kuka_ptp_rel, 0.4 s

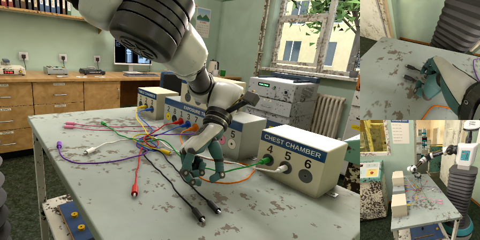R joints -19 71 77 86 -108 -127, 104 -612 835, -37 -23 -90, -52 85 0, 10, tips 18 29 106, 17 65 108, 6 43 74, -10 40 66, -21 39 60. Torso joints 373. Base. Camera -369 -572 1109, 96 5 -27, 8 -99 8

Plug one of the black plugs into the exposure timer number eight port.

PTP_REL {A1 0.06, A2 -1.30, A3 -3.23, A4 -1.86, A5 0.63, A6 -2.99}
GRIP(10.7)
SET_base({forward 0.8, left 0.7, turn_left 0.01})
